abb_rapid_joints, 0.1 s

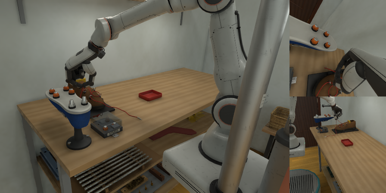R joints -29 11 101 1 37 -52, 602 323 134, 20 -18 -96, 52 85 -5, 0, tips 25 56 155, 27 74 157, 9 63 92, -14 60 82, -31 58 74. Torso joints 390. Base. Camera -253 597 445, 75 -55 -37, -58 -82 4
MoveAbsJ [-29.0,11.3,101.1,1.3,36.5,-51.7], vmax, fine, tool0;
g_MoveTo 0.0;
Set_thumb [24.7,56.0,154.8];
Set_index [27.0,73.8,157.3];
Set_middle [9.1,63.1,91.6];
Set_ring [-14.0,60.3,81.6];
Set_little [-30.5,58.3,74.3];
Set_torso [389.6];
Set_base [0.0,0.0,0.0];

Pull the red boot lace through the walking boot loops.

MoveAbsJ [-29.1,12.0,98.3,-1.1,38.8,-44.1], vmax, fine, tool0;
Set_thumb [25.5,60.2,152.5];
Set_index [27.9,68.3,154.1];
Set_middle [9.1,63.1,91.8];
Set_ring [-14.5,59.8,81.3];
Set_little [-29.8,58.0,75.1];
Set_base [0.0,0.2,0.0];
